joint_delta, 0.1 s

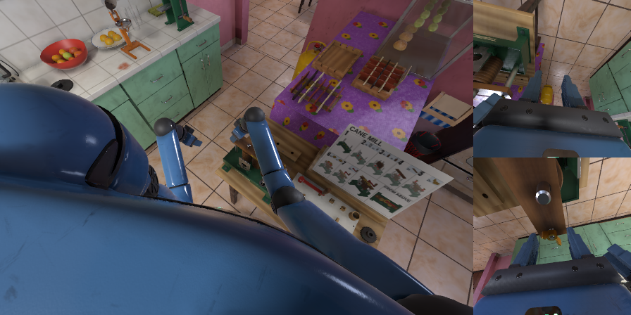R joints -40 33 68 11 -81 -30, 528 220 1024, 13 36 -92, -94 33 -1, 57. L joints 40 -3 117 21 -97 -49, 421 395 1014, 41 -11 -90, 26 97 0, 41. Torso joints 825. Base. Camera 89 26 1731, 41 19 -89, 41 -91 0

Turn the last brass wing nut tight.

R487600342466435334500 L501500501501500500500 B500500500
